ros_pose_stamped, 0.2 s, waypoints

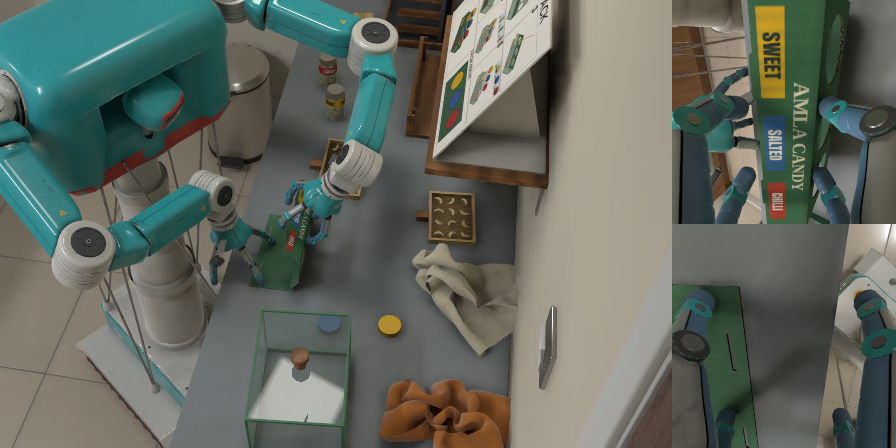R 348 22 0, 17 13 -98, -98 14 -15, 126, tips 0 -72 124, 72 0 123, 0 72 123, -73 0 123. L 420 121 117, -42 -33 -84, 4 92 -38, 74, tips 0 43 123, 44 0 123, 0 -44 123, -44 0 124. Base. Camera 1282 -580 1419, -47 44 -76, 68 73 0
right_pose: {position: {x: 0.3480, y: 0.0219, z: 0.0000}, orientation: {x: -0.657, y: 0.746, z: -0.008, w: 0.108}}
right_gripper: {position: 0.1261}
right_thumb: {thumb_x: 0.0000, thumb_y: -0.0725, thumb_z: 0.1236}
right_index: {index_x: 0.0724, index_y: 0.0000, index_z: 0.1233}
right_middle: {middle_x: 0.0000, middle_y: 0.0724, middle_z: 0.1233}
right_ring: {ring_x: -0.0728, ring_y: 0.0000, ring_z: 0.1232}
left_pose: {position: {x: 0.4203, y: 0.1208, z: 0.1173}, orientation: {x: -0.062, y: -0.958, z: 0.185, w: 0.209}}
left_gripper: {position: 0.0736}
left_thumb: {thumb_x: 0.0000, thumb_y: 0.0435, thumb_z: 0.1233}
left_index: {index_x: 0.0436, index_y: 0.0000, index_z: 0.1229}
left_middle: {middle_x: 0.0000, middle_y: -0.0435, middle_z: 0.1232}
left_ring: {ring_x: -0.0445, ring_y: 0.0000, ring_z: 0.1236}
base: {forward: 0.0000, left: 0.0000, turn_left: 0.000}

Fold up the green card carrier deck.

right_pose: {position: {x: 0.3482, y: 0.0201, z: -0.0089}, orientation: {x: -0.657, y: 0.749, z: -0.007, w: 0.088}}
right_gripper: {position: 0.1168}
right_thumb: {thumb_x: 0.0000, thumb_y: -0.0667, thumb_z: 0.1260}
right_index: {index_x: 0.0723, index_y: 0.0000, index_z: 0.1233}
right_middle: {middle_x: 0.0000, middle_y: 0.0723, middle_z: 0.1233}
right_ring: {ring_x: -0.0706, ring_y: 0.0000, ring_z: 0.1243}
left_pose: {position: {x: 0.4065, y: 0.1094, z: 0.1221}, orientation: {x: -0.062, y: -0.958, z: 0.185, w: 0.210}}
left_gripper: {position: 0.0727}
left_thumb: {thumb_x: 0.0000, thumb_y: 0.0431, thumb_z: 0.1231}
left_index: {index_x: 0.0440, index_y: 0.0000, index_z: 0.1229}
left_middle: {middle_x: 0.0000, middle_y: -0.0434, middle_z: 0.1233}
left_ring: {ring_x: -0.0426, ring_y: 0.0000, ring_z: 0.1239}
base: {forward: 0.0003, left: 0.0000, turn_left: 0.001}
